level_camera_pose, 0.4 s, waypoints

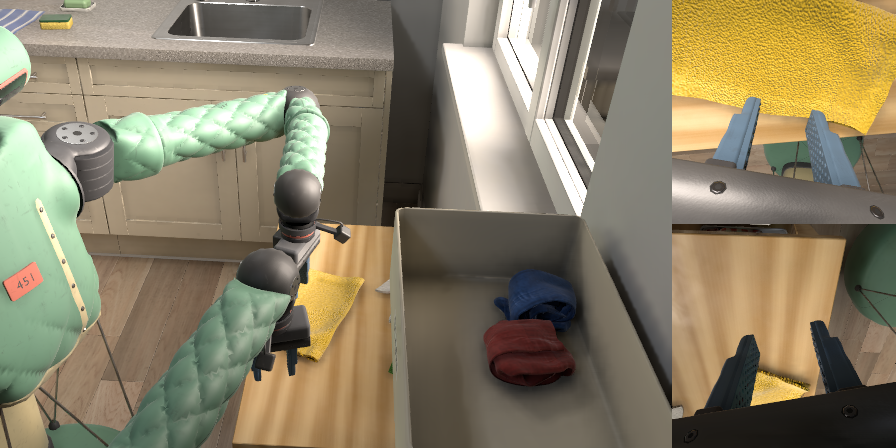R -78 815 784, 1 99 14, -98 4 -21, 43. L -52 856 1048, 0 100 0, -37 0 -93, 39. Camera 933, 1 56 83, 100 -3 0
R481704446501599514402504479043 L487714512500600500463500407039

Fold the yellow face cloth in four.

L506720539497600494466493406042
